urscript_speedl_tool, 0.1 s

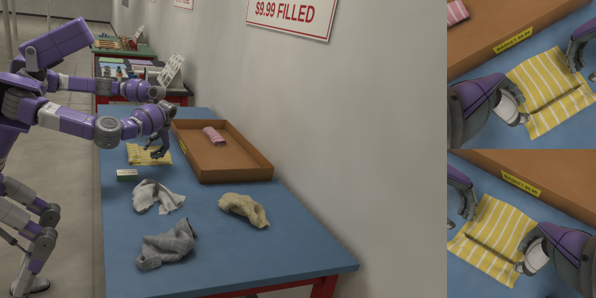R -254 635 1460, -69 72 -4, 68 67 29, 25, tips 15 27 124, 21 67 125, 4 67 125, -13 67 122. L -304 634 1618, -58 72 -37, -73 -67 -17, 25, tips 15 -27 124, 21 -67 125, 4 -67 125, -13 -68 122. Base. Camera 694, 5 37 93, 99 -12 0

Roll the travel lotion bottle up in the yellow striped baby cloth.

speedl(in_tool([-0.001, 0.033, -0.032, -0.47, -0.08, -0.12]), a=5) # right
rq_move(182) # right
set_thumb([0.000, 0.000, 0.000]) # right
set_index([0.000, 0.000, 0.000]) # right
set_middle([0.000, 0.000, 0.000]) # right
set_ring([0.000, 0.000, 0.000]) # right
speedl(in_tool([-0.003, -0.038, -0.031, 0.47, -0.05, 0.14]), a=5) # left
rq_move(184) # left
set_thumb([0.000, 0.000, 0.000]) # left
set_index([0.000, 0.000, 0.000]) # left
set_middle([0.000, 0.000, 0.000]) # left
set_ring([0.000, 0.000, 0.000]) # left
set_base([0.000, 0.000, 0.00])
